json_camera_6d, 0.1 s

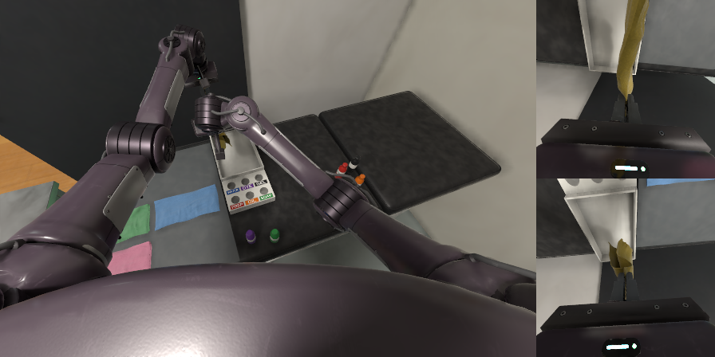R -169 -160 635, -20 -8 98, -95 28 -17, 2. L -234 -315 728, -8 30 95, -94 28 -17, 3. Base. Camera 736, 0 -52 -85
{"right": {"position": [-0.169, -0.160, 0.635], "rotation": [0.258, 0.957, 0.133, -0.946, 0.278, -0.166], "gripper": 0.002}, "left": {"position": [-0.234, -0.315, 0.728], "rotation": [0.321, 0.911, -0.258, -0.943, 0.284, -0.172], "gripper": 0.003}, "base": [0.000, 0.000, 0.000]}

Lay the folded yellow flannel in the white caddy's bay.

{"right": {"position": [-0.169, -0.157, 0.637], "rotation": [0.256, 0.957, 0.133, -0.947, 0.276, -0.165], "gripper": 0.001}, "left": {"position": [-0.234, -0.314, 0.731], "rotation": [0.321, 0.911, -0.258, -0.943, 0.284, -0.172], "gripper": 0.006}, "base": [0.000, 0.000, 0.000]}
